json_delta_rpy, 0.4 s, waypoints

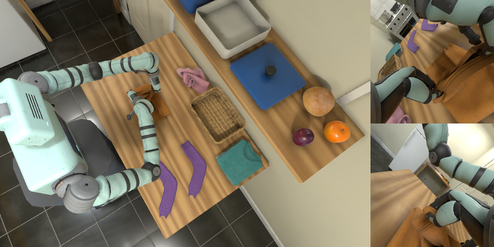R 406 127 101, 0 26 -97, 3 97 26, 0, tips 13 38 102, 18 49 106, 3 45 104. L 540 124 99, 0 26 -97, 0 97 26, 0, tips 16 -34 104, 17 -47 105, 4 -43 104. Base. Camera 310 -400 1221, 23 22 -95, 85 -53 8

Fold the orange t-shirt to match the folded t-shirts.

{"right": {"position": {"x": 0.0, "y": -0.1, "z": 0.1}, "thumb": {"thumb_x": 3.1, "thumb_y": 20.0, "thumb_z": -11.3}, "index": {"index_x": -1.7, "index_y": -20.9, "index_z": -10.1}, "middle": {"middle_x": 0.8, "middle_y": -6.6, "middle_z": -3.4}}, "left": {"position": {"x": 0.0, "y": -0.1, "z": -0.1}, "thumb": {"thumb_x": 0.5, "thumb_y": -25.1, "thumb_z": -13.3}, "index": {"index_x": -0.5, "index_y": 18.9, "index_z": -9.0}, "middle": {"middle_x": 0.5, "middle_y": 5.8, "middle_z": -2.9}}, "base": {"forward": 0.0, "left": 0.1, "turn_left": 0.0}}
